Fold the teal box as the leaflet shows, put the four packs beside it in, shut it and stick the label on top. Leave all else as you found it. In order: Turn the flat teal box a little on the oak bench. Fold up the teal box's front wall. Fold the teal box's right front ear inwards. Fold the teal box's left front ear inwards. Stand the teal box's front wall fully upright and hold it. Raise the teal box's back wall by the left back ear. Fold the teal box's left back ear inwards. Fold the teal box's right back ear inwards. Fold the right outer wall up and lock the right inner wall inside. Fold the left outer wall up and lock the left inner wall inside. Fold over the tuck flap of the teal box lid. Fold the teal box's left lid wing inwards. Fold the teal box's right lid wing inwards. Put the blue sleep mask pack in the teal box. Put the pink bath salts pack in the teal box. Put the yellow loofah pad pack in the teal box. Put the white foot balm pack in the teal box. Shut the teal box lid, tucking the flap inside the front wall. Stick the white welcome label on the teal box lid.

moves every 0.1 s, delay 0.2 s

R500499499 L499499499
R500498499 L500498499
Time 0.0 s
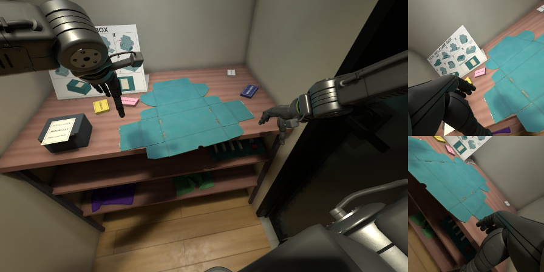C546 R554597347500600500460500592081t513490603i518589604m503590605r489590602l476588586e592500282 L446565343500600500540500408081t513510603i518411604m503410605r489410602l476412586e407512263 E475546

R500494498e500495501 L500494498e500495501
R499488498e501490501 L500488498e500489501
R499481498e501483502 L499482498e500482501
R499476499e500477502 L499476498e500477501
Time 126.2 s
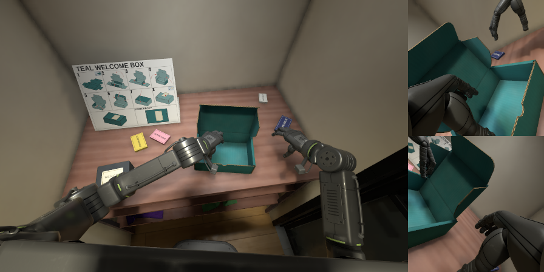C555 R572638335488594532469466589075t512496604i518583605m503583605r489584602l477583588e575624231 L512641335514597519441524423069t512502604i517422607m503419605r490419602l477420590e423615278 E503554

R505499483500505500500 L505499494500505500500i500497498 B503489519
R503499483500505500500 L504499493501505500500i501497498 B503490517
R502499485500504500500 L503499493500504499500i501496498 B503491515
R502500487500503500500 L503500494500503499500i500496498 B503492514
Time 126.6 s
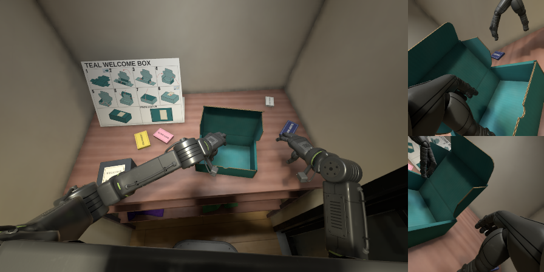C555 R574638330490594533474466590075t512496604i518583605m503583605r489584602l477583588e574624224 L514641333515597518436524427069t512502604i517423607m503419605r490419602l477420590e423614278 E503554

R502500489500503500500 L502500496500503500500i500496498 B502493512
R502500491 L502500496500503500500i500496498 B502494510
R501499492500502499500 L501499496i500496498 B502495508
R500499493500502499500 L500499497500502500500i500497498 B501497506
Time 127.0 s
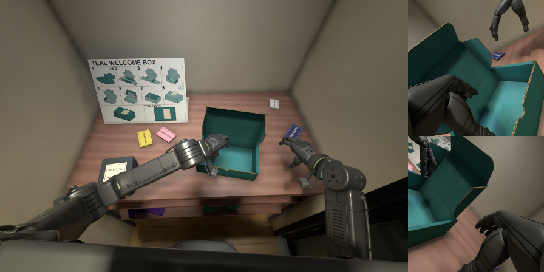C555 R575638325491594533478466591075t512496604i518583605m503583605r489584602l477583588e572624220 L515641331517597518433524430069t512502604i517422607m503419605r490419602l477420590e423614278 E503554

L500499498i500497498 B500498503
R499499497 Li500497498
Li501496498
Li501496498
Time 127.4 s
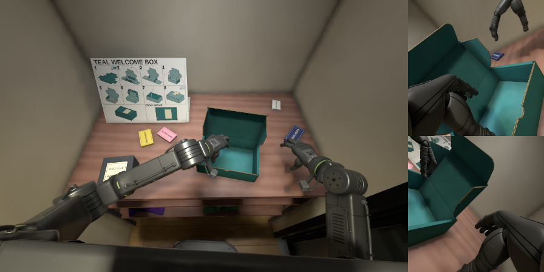C555 R576638323493594533480466592075t512496604i518583605m503583605r489584602l477583588e571624218 L516641330517597517431524431069t512502604i517423607m503419605r490419602l477420590e423614279 E503554

Li500496498
Li500496498
Li500497498
Li500497498
Li500497498
Li500496498
Li500496498
Li500496498
Li501496498
Rl500501500 Lt500501500i501494498m500498500r500498500l500497499
R508508500500499499500t500497500i500503500m500504500r500503500l500503499 L487501496t500502500
R522522502499497497500 L468502490i500495498
R533532510498494494500 L451504490498499501500i500496498
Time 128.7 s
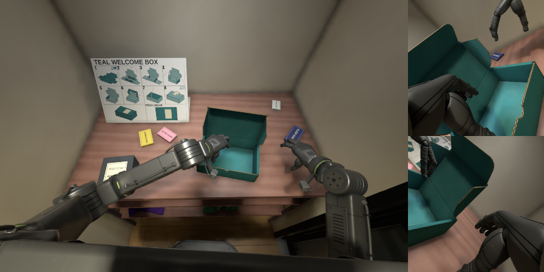C555 R576638323493594533480466592075t512496604i518583605m503583605r489584602l477583588e571624218 L516641330517597517431524431069t512502604i517422607m503419605r490419602l477419590e423614279 E503554

R537532520496491491500 L442504494496498501500i500496498
R535524533495488488500 L440505503494497501500
R532515544495487487500e531489554 L440505511494497502500
R528507551495487487500 L443506520494497502500
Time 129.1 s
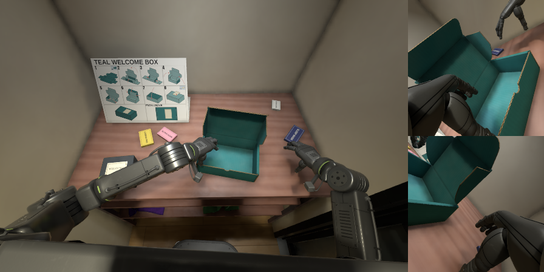C555 R585647326496595531472469591081t512493604i518586605m503587606r489586602l477586587e579622221 L502642328516597516432523430073t512504604i518420607m503417605r489417602l477417588e411610275 E503554

R525503553495487487500 L446508527494497502500
R524501554495487486500 L450511533494497502500
R524500554495487486500 L454512537494497501500
R523504553496487486500 L458513541495497501500
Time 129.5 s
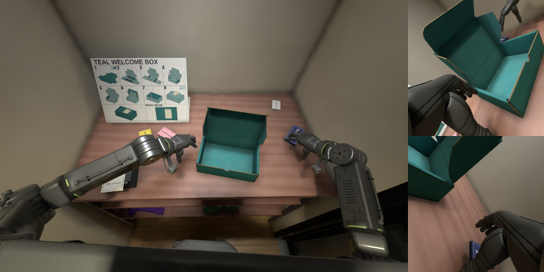C555 R596652342506597524454481587081t512493604i518586605m503587606r489586602l477586587e590617240 L482645334513599509434516427073t512504604i518420607m503417605r489417602l477417588e398601273 E503554

R521510550496486487500 L461512545495497502500
R515511538497489489500 L467510549495497502500
R508506521 L472509552494497502500
R502502508499497497500 L477511553494497502500
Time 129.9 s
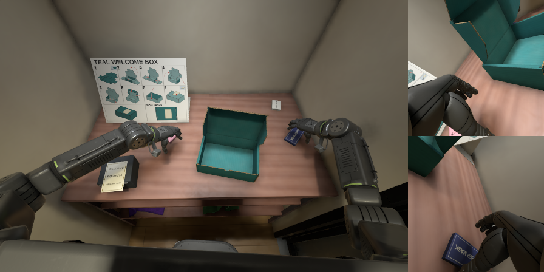C555 R605655360518596520439495579081t512493604i518586605m503587605r489586602l477586587e592608264 L468650348512599503436509424073t512504604i518420607m503417605r489417602l477417588e395595278 E503554

L481515551495497502500
L487514538496497502500
L494509521
hold
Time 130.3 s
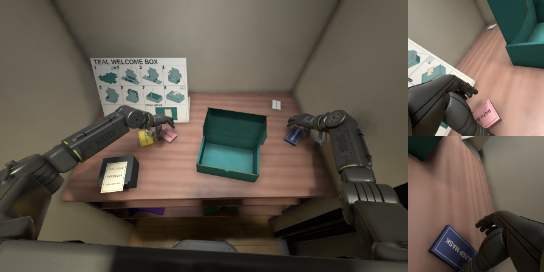C555 R608656366522596519434500575081t512493604i518586605m503587605r489586602l477586587e591603272 L460653364510599496438503421073t512504604i518420607m503417605r489417602l477417588e404594288 E503554

R499498498
L500499499
hold
R500502499 L500503499
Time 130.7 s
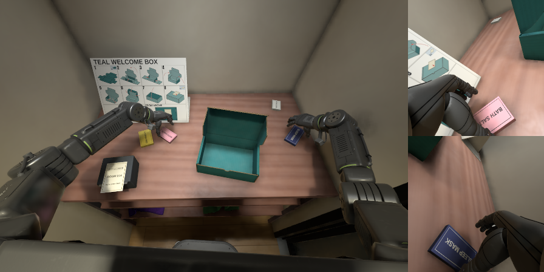C555 R608656366522596519434500575081t512493604i518586605m503587605r489586602l477586587e591603272 L457656372508599493440500420073t512504604i518420607m503417605r489417602l477417588e409594291 E503554

R500514499 L500515499
R500526499 L500526499
R500530499 L500530499
R499526499t500504500i500495500m500497499r500497500 L500526499t500496500m500504500r500504500l500501501
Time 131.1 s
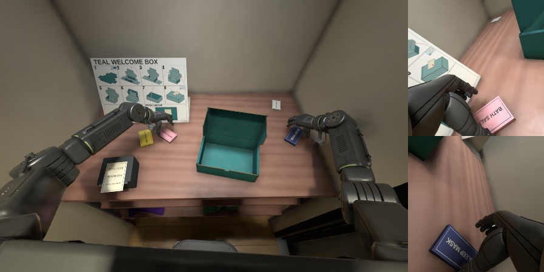C555 R608658366522596519434500575081t512493604i518586605m503587605r489586602l477586587e591603273 L457658372508599494440500420073t512504604i518420607m503417605r489417602l477417588e410594292 E503554

R499518499t500506500i500493500m500496499r500496500l500498501 L500519498t500495500i500497498m500505500r500506500l500502501
R499511498m500495500r500496500 L500511498t500495500m500505500r500506500l500503502
Rt500505500i500494500m500494500r500496500 L499505498t500495500m500505500r500506500l500504502
Rt500506500i500494500m500494500r500496500 Lt500495500i500497498m500505500r500506500
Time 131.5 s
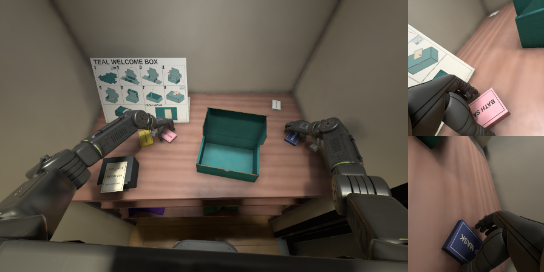C555 R608667366522596519434500575074t512496604i518581605m503584605r489584602l477585587e588601277 L458667372508599493440500420068t512501605i517420607m503421605r490420602l477418589e415598292 E503554

Rt500506500i500494500m500495500r500496500 Lt500495500i500497498m500505500r500506500l500503501
Rt500506500i500494500m500494500r500496500 Lt500495500i500492498m500505500r500506500l500504501
Rt500506500i500493500m500495500r500495500 Lt500496500m500505500r500505500l500504501
Rt500505500m500495500r500496500 Lt500496500m500505500r500505500l500507501
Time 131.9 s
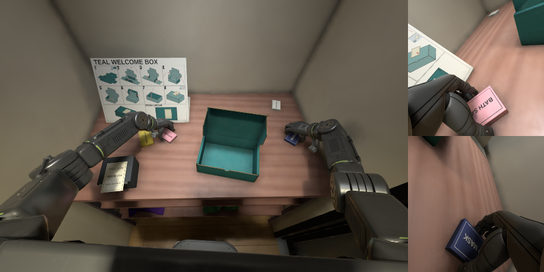C555 R608669366522596519434500575061t512503604i518575605m503577605r489579602l477584588e587601278 L457669372508599494440500420060t513495605i517421607m503425605r490428602l477422591e416598292 E503554

Rt501500500i500494500m500500501r500495500 Lt500501500m500505500r500500501
Rt500504500i500498500m500499500r500492500l500496502 Lm500505501r500499500l500505500
Rt500509500i500496500m500498500l500491504 Lm500505500l500503500
Rt500514499i500494500m500497499l500486503 Lm500505500l500503500
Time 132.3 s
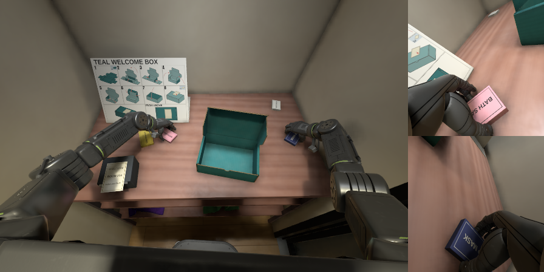C555 R608669366522596519434500575054t513506604i518571605m503573605r489574602l477584588e587601278 L457669372508599494440500420060t513493605i517413605m503429605r489431602l477430592e416599292 E503554

Rr500499500 Lm500502500l499504500
R499500499t500513499i500493500m500496500l500493500 Lt500495500i500502501r500497500l500493500
R499500499500501500500i500492500 Lt500490500i500505502m500502500
Lt500487500i500506502m500503500l500493499
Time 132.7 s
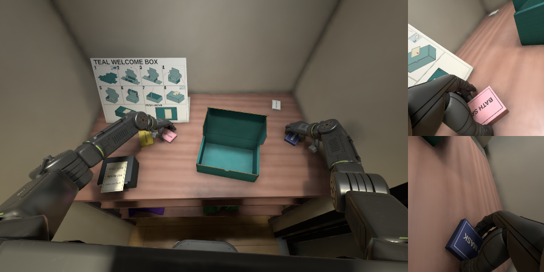C555 R608669366522596520434500575052t513508604i518571605m503573605r489570602l477570592e587601278 L457669373508599494440500420060t513495605i517413605m503432605r489430602l477434592e416599292 E503554

Lt500489499
Li500503500m500506499r500502500l500501500
R500494499 L500495499i500502500m501505499
R500484499 L500485499t499491499i500502500m501506499l499499499e492492502
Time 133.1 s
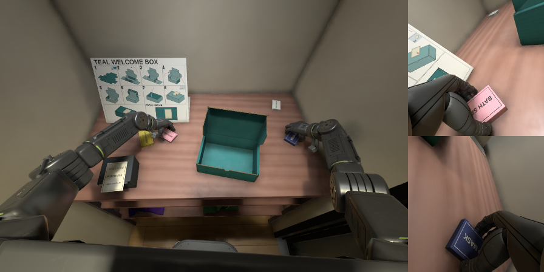C555 R608669366522596520435499576051t512508604i518571605m503573605r489570602l477568592e587601278 L457669373508599494440500420053t513490605i517419607m503431605r489428602l477427592e416599292 E503554

R498469495500501500500 L502469496502499500500t499491499m501509499r500502500l499499499
R495455488501502501500 L503452489505498499500
R488456473502504503500 L509450474507497499500
R481468457502505504500 L516459457508497499500
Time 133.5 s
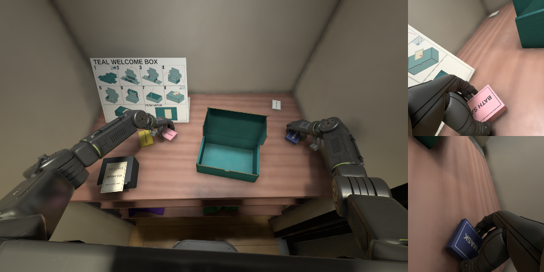C555 R608666366522596519435500576051t512508604i518571605m503573605r489569602l477568592e589603274 L457666372508599494440500420051t513489604i517421607m503430605r489429602l478430593e412596291 E503554

R475482446502507505500e507526436 L522471444508497499500
R473491440502507506500e501525433 L525478439508497499500
R473495439503508506500 L526482437508497499500
R473496439503508506500 L527483437508496499500
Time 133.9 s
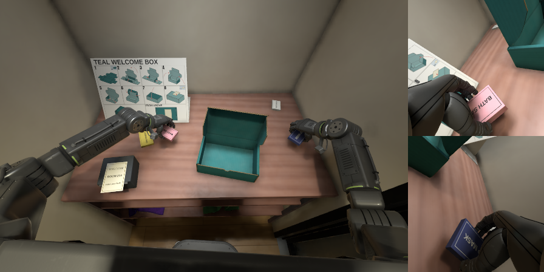C555 R602653354520596520439496580051t512508604i518571605m503573605r489569602l477568592e594610256 L462650361508600504443508418051t513490604i517422607m503431605r489430602l478431593e399594283 E503554

R478497451502506505500 L521486450507497499500
R487498471 L512491470
hold
hold
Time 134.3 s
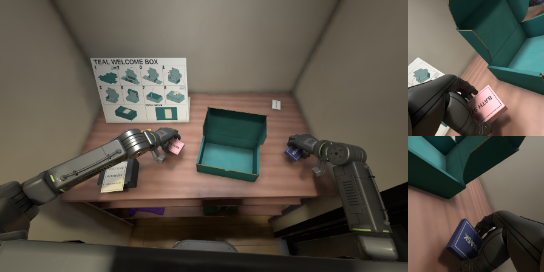C555 R594651337516596522447490584051t512508604i518571605m503573605r489569602l477568592e592616233 L469645342509599512446515417051t513490604i517422607m503431605r489430602l478431593e393597271 E503554

hold
L500499499
hold
hold
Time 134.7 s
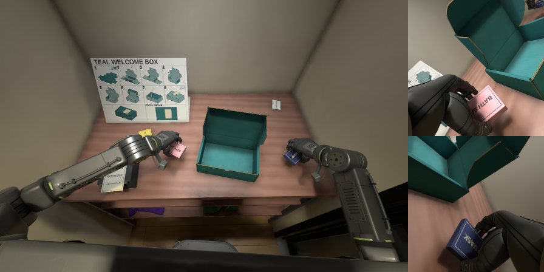C555 R591651332515597522448489585051t512508604i518571605m503573605r489569602l477568592e591617231 L471644338509598515447518417051t513490604i517422607m503431605r489430602l478431593e393598269 E503554

L500499499t499490499i500501500r500502500l499498499
R501500499
hold
hold
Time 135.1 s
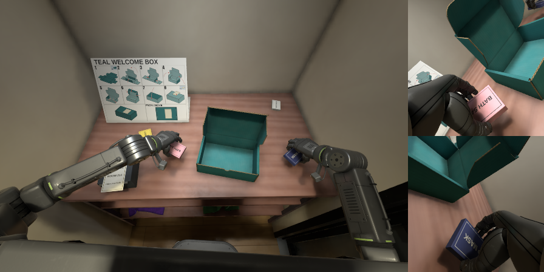C555 R591651332515597522448489585051t512508604i518571605m503573605r489569602l477568592e591617231 L471643338509598515447518417051t513490604i517422607m503431605r489430602l477430593e393598270 E503554

hold
R497499496500501500500
R487497482501503502500
R473494466502505503500 L500499499
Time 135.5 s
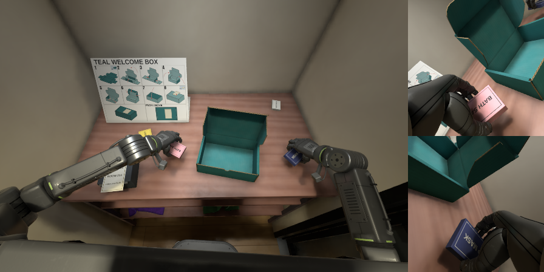C555 R592651332515597522448489585051t512508604i518571605m503573605r489569602l477568592e591617231 L471643338509598515447518417051t513490604i517423607m503431605r489430602l477431593e393598270 E503554

R459489461502507504500e471511459
R449486464502508505500e462513464
R443484471502508506500e456513471
R440484477503508506500e452512477
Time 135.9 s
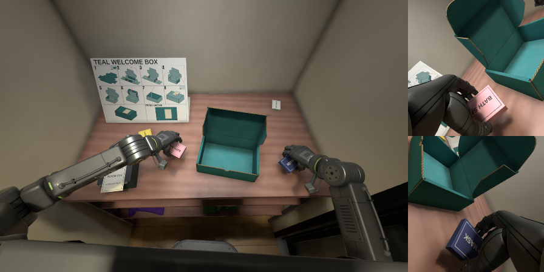C555 R581649322513597523454485588051t512508604i518571605m503573605r489569602l477568592e586619221 L471643338509598515447518417051t513490604i517423607m503431605r489430602l477431593e393598270 E503554

R439486487503508506500e456511486
R438489496503508505500e467508496
R437492505502507505500e478507508
R437494513502507506500e484507518
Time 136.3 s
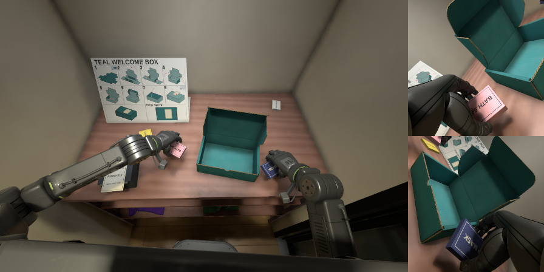C555 R561644316509596525464480591051t512508604i518571605m503573605r489569602l477568592e571623213 L472644338509598515447518417051t513490604i517423607m503431605r489430602l477431593e393598270 E503554

R442495524503507506500e488509532
R448496533502507505500e491509544 Lt498489499m500509498r501501500l500498499
R455504537498506500500e493507555
R462514537493504495500e494503561
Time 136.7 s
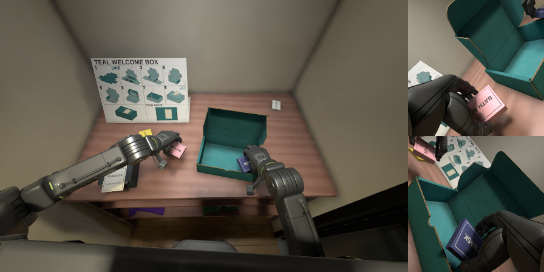C555 R542643321506596527473476593051t512508604i518571605m503573605r489569602l477568592e564626218 L472644338509598515447518417051t513490604i517423607m503431605r489430602l477430593e393598270 E503554

R471526531490503491500e497498558
R479536524488502489500e501495552
R488545514488502489500e502494541
R496548507488502489500e498495528
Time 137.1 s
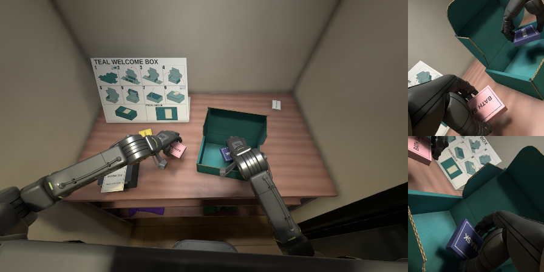C555 R528646333510597520478482596051t512508604i518571605m503573605r489569602l477568592e561627237 L472643338509598515447518417051t513490604i517423607m503431605r490430602l478431593e393598270 E503554

R500541502492502493500e495497515
R501529500496501496500e496499506
R501518499e501500503
R501511499t501509500i500495500m500497500e504499503
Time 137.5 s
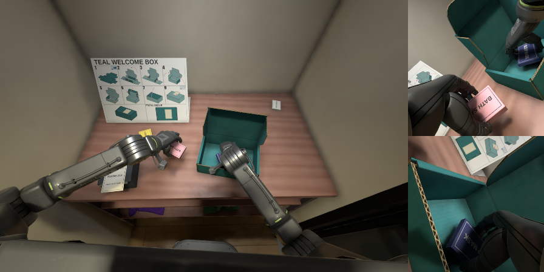C555 R525663337523597506480499598051t512508604i518571605m503573605r489569602l477568592e561626248 L472644338509598515447518417051t513490604i517423607m503431605r490430602l478431593e393598269 E503554

Rt500503500i500498500m500499500e504499503
Rt500499500i500501500m500501500r500501500l500501500
Rt500499500i500501500r500502500l500502500
Rt500499500i500502500m500502500r500503500l500503500
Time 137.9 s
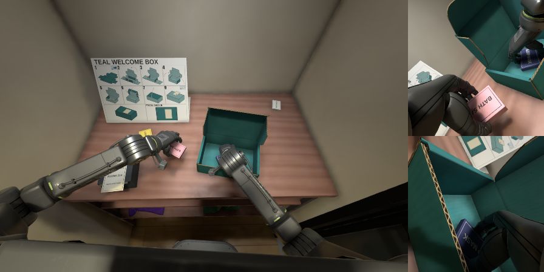C555 R525667337524597505480500598052t513507604i518571605m503573606r489569602l477568592e562626249 L472643338509598515447518417051t513490604i517423607m503431605r490430602l478431593e393598270 E503554

Rt500498500i500502500m500503500r500503500l500503500
Rt500494500i500506500m500506500r500507500l500506500
Rt500491500i500508500m500508500r500510500l500510498
Rt500493500m500504500
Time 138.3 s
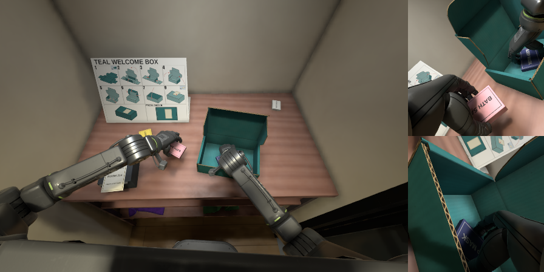C555 R525667337524597505480500598058t512505604i518574605m503576606r489573602l477572592e562625249 L472643338509598515447518417051t513490604i517423607m503431605r490430602l478430593e393598270 E503554

Rl500506498
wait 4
R501497499
R501485499
R501472499501500501500
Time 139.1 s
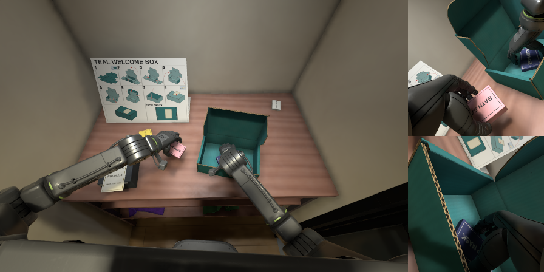C555 R525667337524597505480500598072t512497604i518581605m503581606r489582602l477581589e562625249 L472643338509598515447518417051t513490604i517423607m503431605r490430602l478430593e393598270 E503554

R501464498504503504500 Lt500489499r499501500l499499499
R502463497509506508500
R503465494512507510500
R506467492514508511500 L503499497
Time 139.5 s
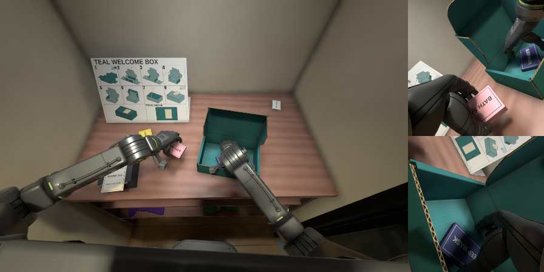C555 R525660337522597507480498598072t512497604i518581605m503581606r489582602l477581589e563625249 L472643338510598515447518417051t513490604i517423607m503431605r490430602l478430593e393598270 E503554

R509470486514508511500 L518499490502498499500
R513474481514509511500 L535499482503497499500
R515479476514509512500 L547498478504495498500
R519483472514508511500t500497500i500503500m500503500r500503500l500503498 L552497479505495497500
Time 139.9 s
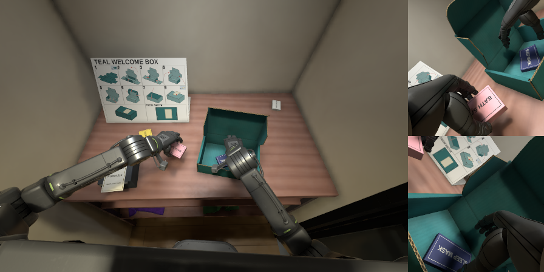C555 R526648335512597520490481598072t512497604i518581605m503581606r489582602l477581589e564626242 L473644337510598515448518417051t513490605i517423607m503431605r489430602l477431593e394599269 E503554

R529489466510505508500t500493499i500507499m500508500r501507500l500506497e527492452 L554497482506494497500
R541494462i500507499r501507500e539484452 L556497485507494497500
R552498464502501501500l499505497e549477457 L557496490507494497500e552528499
R559500470e553471463 L557496494506494497500e554523501
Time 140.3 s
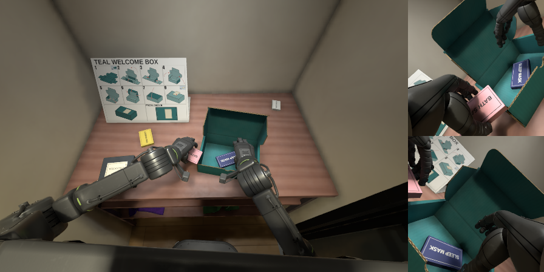C555 R532642327502594535503465594079t512493604i518585605m503585606r489585603l477583589e569626226 L490643330512597521453524415051t513490605i517423607m503431605r489430602l477431593e406611267 E503554

R563499479e553467471 L556495502506494497500e555519504
R561498487501501500500e548466478 L552495507506494497500e554514505
R543498494 L536496507
R521498497 Lt498489499r501501500l500498498
